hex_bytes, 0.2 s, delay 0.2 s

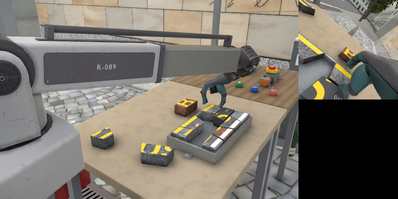R 248 456 976, 1 100 1, -77 0 63, 53, tips 16 12 122, 24 81 123, 7 81 123, -8 28 66, -17 31 57. Base. Camera 533, -1 41 91, 100 2 0

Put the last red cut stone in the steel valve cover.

8149CD7DC8017F983347C8007F18008008148007FA81080080280D81E7FE7F880A800800800
